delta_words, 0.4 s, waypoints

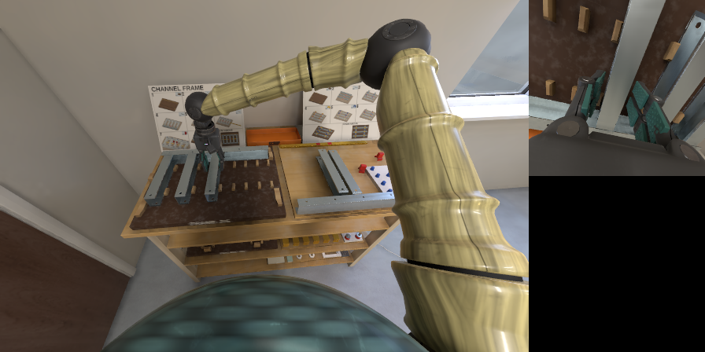R -201 468 521, -4 100 0, -100 -4 -9, 49. Base. Head 0 46. Camera 552, 0 72 70, 100 0 0

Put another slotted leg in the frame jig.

R right 61 up 34 tipleft 3 B500500500
